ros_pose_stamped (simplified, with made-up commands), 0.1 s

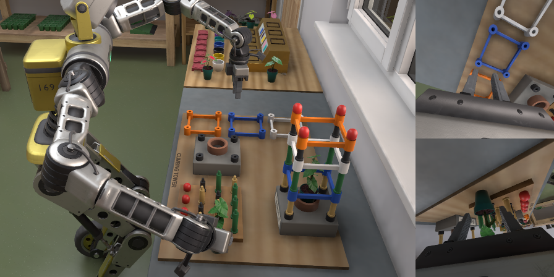R 363 -516 78, 36 61 -71, -86 51 0, 64. L 539 101 141, 0 0 -100, 0 -100 0, 30. Base. Camera 221 -1229 854, 13 82 -56, 99 -14 3
right_pose: {position: {x: 0.3628, y: -0.5165, z: 0.0779}, orientation: {x: -0.459, y: 0.801, z: 0.190, w: 0.334}}
right_gripper: {position: 0.0640}
left_pose: {position: {x: 0.5387, y: 0.1008, z: 0.1407}, orientation: {x: 1.000, y: 0.001, z: 0.000, w: 0.002}}
left_gripper: {position: 0.0302}
base: {forward: 0.0000, left: 0.0000, turn_left: 0.000}

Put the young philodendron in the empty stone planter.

right_pose: {position: {x: 0.3670, y: -0.5090, z: 0.0670}, orientation: {x: -0.455, y: 0.805, z: 0.188, w: 0.331}}
left_pose: {position: {x: 0.5387, y: 0.1009, z: 0.1407}, orientation: {x: 1.000, y: 0.001, z: 0.000, w: 0.002}}
base: {forward: -0.0002, left: -0.0001, turn_left: 0.000}
